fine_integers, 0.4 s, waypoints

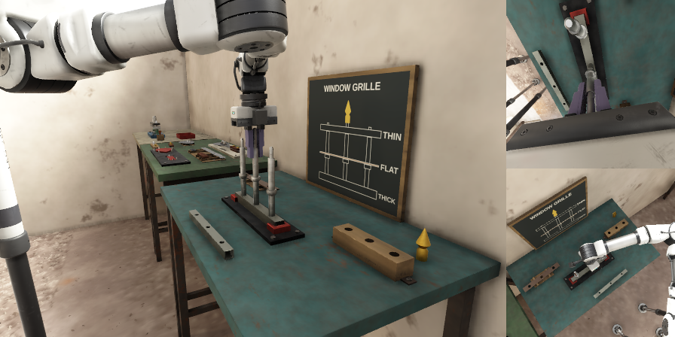R 675 98 178, 0 0 -100, 100 -1 0, 16. Base. Camera 340 -611 323, 41 88 -23, 90 -43 -2
67544,9784,17797,22303,22082,33,1555,0,0,0

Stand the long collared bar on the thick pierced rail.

67591,9796,16714,22311,22090,45,52,-1,-6,1
